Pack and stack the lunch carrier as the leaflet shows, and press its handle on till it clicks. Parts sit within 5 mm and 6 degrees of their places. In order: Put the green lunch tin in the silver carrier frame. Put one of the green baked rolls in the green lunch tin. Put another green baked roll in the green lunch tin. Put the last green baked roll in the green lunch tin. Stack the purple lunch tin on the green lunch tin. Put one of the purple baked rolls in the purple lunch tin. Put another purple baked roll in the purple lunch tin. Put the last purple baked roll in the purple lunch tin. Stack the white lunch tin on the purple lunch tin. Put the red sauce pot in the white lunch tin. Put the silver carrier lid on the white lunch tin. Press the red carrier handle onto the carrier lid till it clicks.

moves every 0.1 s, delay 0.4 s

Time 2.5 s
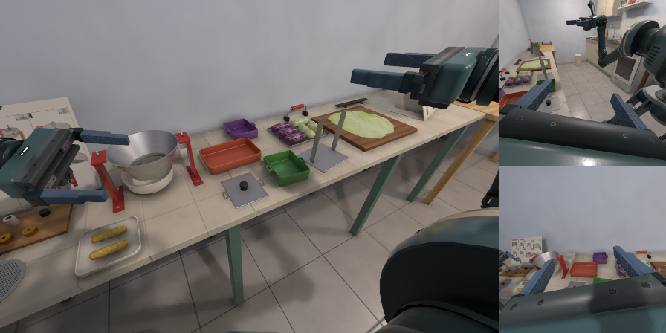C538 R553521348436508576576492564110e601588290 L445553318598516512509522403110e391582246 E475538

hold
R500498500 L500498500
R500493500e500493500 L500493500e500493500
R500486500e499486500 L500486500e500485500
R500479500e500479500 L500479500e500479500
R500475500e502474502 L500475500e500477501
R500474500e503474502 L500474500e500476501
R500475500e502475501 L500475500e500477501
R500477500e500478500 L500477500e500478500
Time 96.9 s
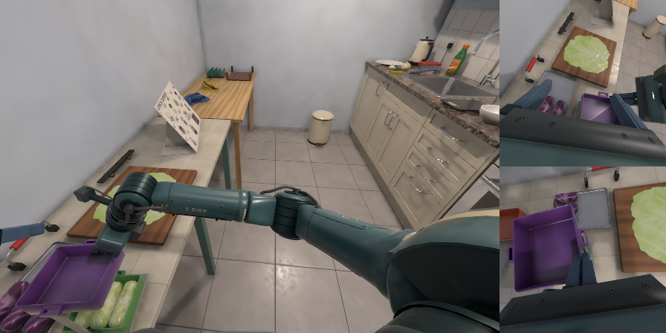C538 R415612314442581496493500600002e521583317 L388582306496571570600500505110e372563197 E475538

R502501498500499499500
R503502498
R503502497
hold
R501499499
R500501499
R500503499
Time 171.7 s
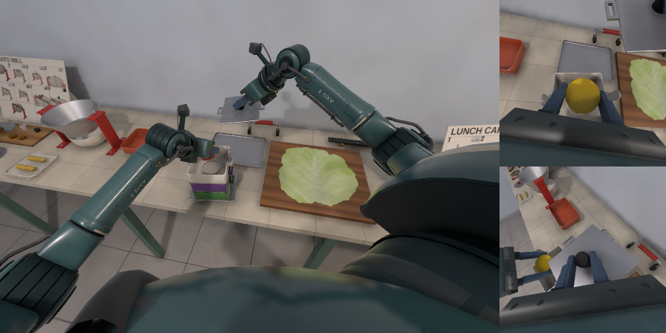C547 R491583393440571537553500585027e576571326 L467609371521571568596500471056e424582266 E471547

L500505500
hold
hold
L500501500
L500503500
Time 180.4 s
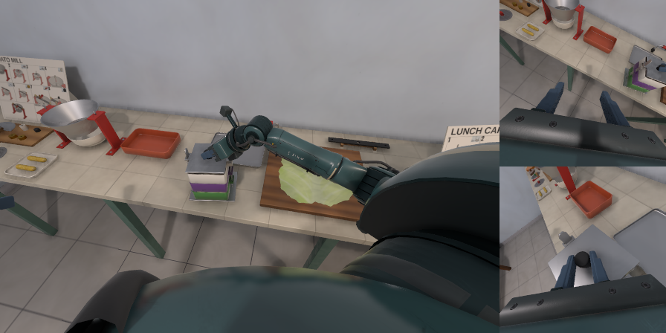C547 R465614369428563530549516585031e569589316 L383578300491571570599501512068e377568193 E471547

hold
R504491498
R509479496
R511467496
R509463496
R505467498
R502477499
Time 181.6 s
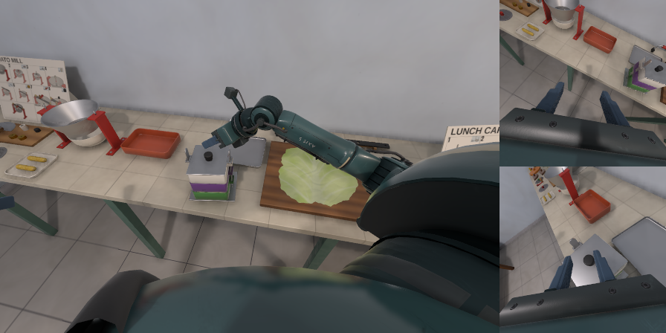C547 R470597368428563530550516585040e574584319 L383578300491571570599501512068e377568193 E471547

B509492500
B519484500
R500501502 B529477500
B535471501
B538468501
B539467501
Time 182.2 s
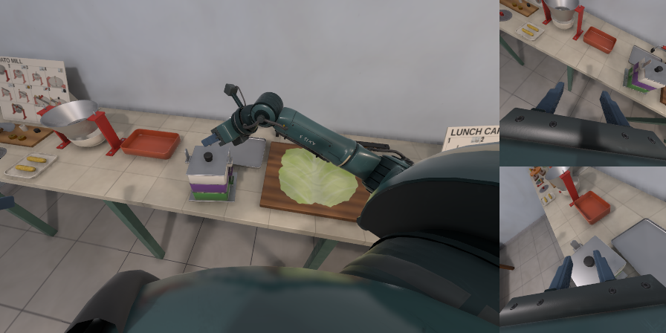C547 R470596368428563530550516585040e574583322 L383578300491570570599501512068e377568195 E471547

B536470500
L500500500 B530475500
B521483500
B511491500
hold
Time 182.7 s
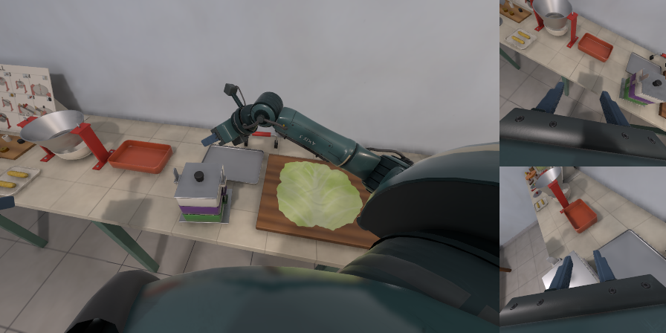C547 R469596368428563530550516585040e573583319 L383578300491571570599501512068e377568193 E471547

hold
hold
hold
hold
hold
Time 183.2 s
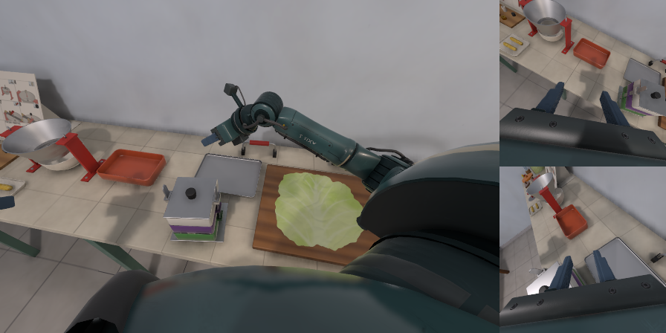C547 R470596367428563529549516585040e574583319 L383578300491571570599501512068e377568193 E471547

R502500500500500500504
R514498503502499498500
R529497508504497495500
R542500515506495492500
R548506522508494489500
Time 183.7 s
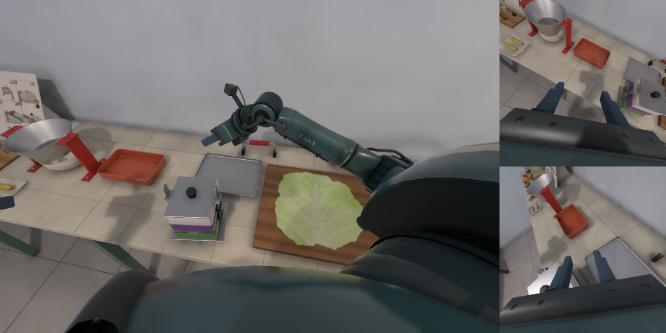C547 R470596368428563530550516585040e574583319 L383578300491571570599501512068e377568193 E471547

R546514529510493487500
R540521534511493486500
R532528537511492486500
R527532539511492486500
R523534539511492486500
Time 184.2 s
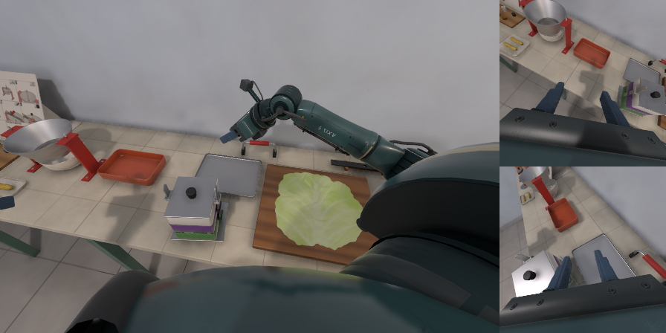C547 R485597373434568531545504589044e584577318 L383578300491571570599501512068e377568193 E471547

R523534540512493486500
R523534539512493486500
R522533538512493486500
R518528532509493488500
R513520524507495492500
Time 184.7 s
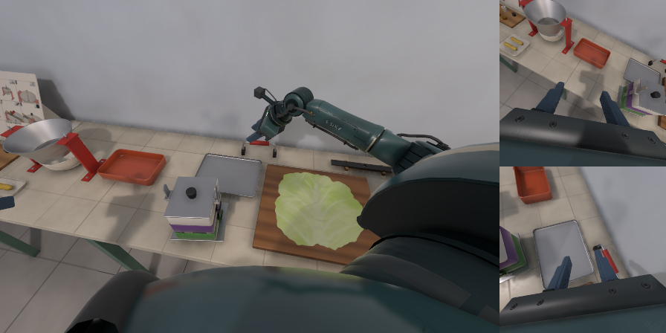C547 R503613394448577537528474592044e584574320 L383578300491571570599501512068e377568193 E471547

R507510513504498496500
hold
hold
hold
R497510502
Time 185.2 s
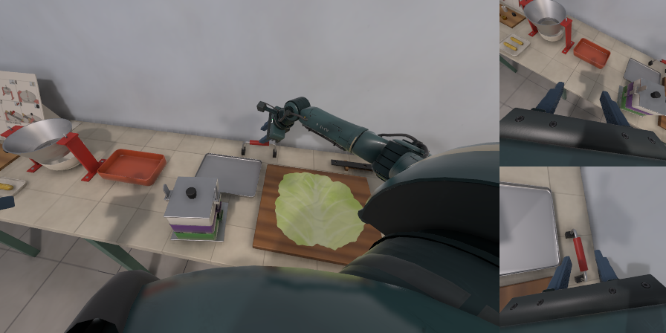C547 R512627410459579545511455589044e576576323 L383578300491571570599501512068e377568193 E471547

R493520504500499500500
R491526505
R493525506
R494522506
R495518505
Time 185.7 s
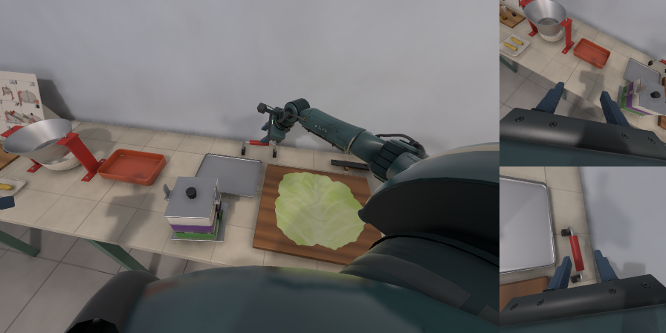C547 R512628411459579545511455588044e576576324 L383578300491571570599501512068e377568193 E471547

R497511503
hold
hold
R500499500500500500460
R501500500500500500460
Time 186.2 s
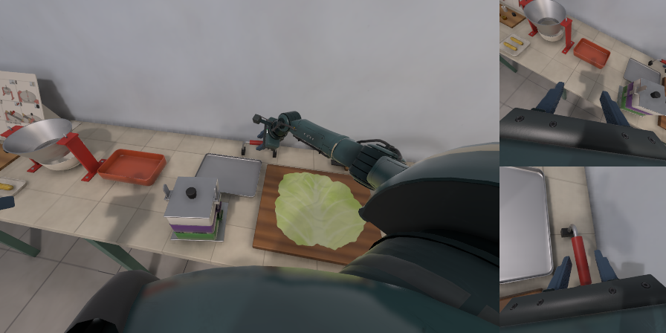C547 R508640414459579545510455589044e566580325 L383578300491571570599501512068e377568193 E471547

R500500500500500500460
R500500500500500500467
hold
hold
hold
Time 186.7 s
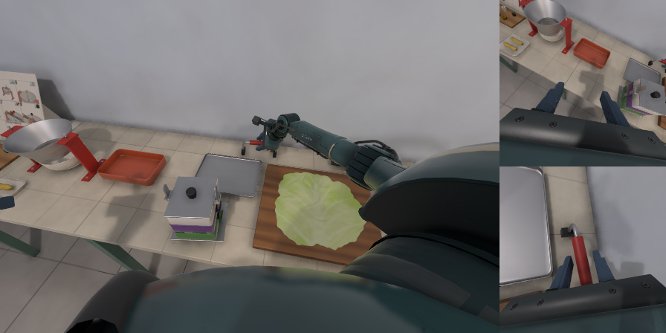C547 R508641414459579545510455589028e566580325 L383578300491571570599501512068e377568193 E471547

hold
R500486499
R498471496
R492462486
R485463474500499500500
R479467463
